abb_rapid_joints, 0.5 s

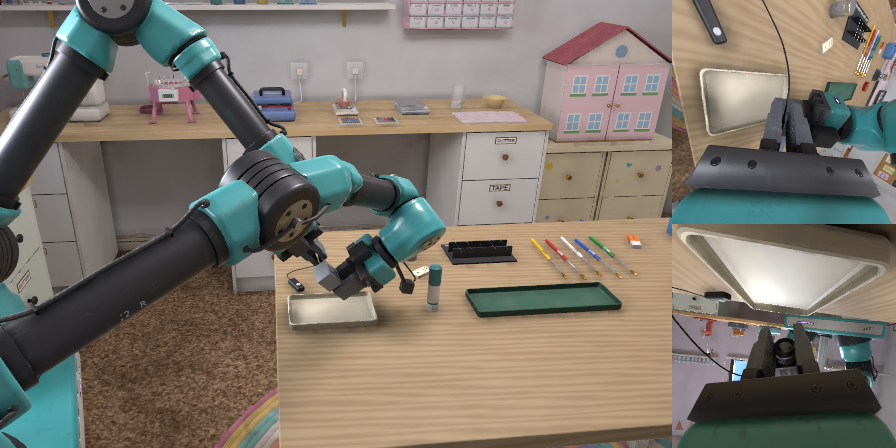R joints -23 77 46 19 101 28, 633 111 869, -73 26 -63, -11 -96 -26, 24. L joints -14 35 115 75 -32 -1, 599 149 929, 66 12 -75, 74 -26 61, 10. Camera 232 -782 1433, 37 84 -41, 92 -40 0
T_ROB_R: MoveAbsJ [-23.2,76.5,45.8,18.5,101.1,28.1], vmax, fine, tool0;
T_ROB_R: g_MoveTo 24.3;
T_ROB_L: MoveAbsJ [-14.3,34.7,114.6,75.5,-32.1,-0.6], vmax, fine, tool0;
T_ROB_L: g_MoveTo 9.7;

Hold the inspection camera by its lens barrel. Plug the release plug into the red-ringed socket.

T_ROB_R: MoveAbsJ [-23.2,76.5,45.7,18.5,101.2,28.0], vmax, fine, tool0;
T_ROB_R: g_MoveTo 0.0;
T_ROB_L: MoveAbsJ [-14.1,32.5,116.3,76.3,-32.2,-1.4], vmax, fine, tool0;
T_ROB_L: g_MoveTo 18.4;
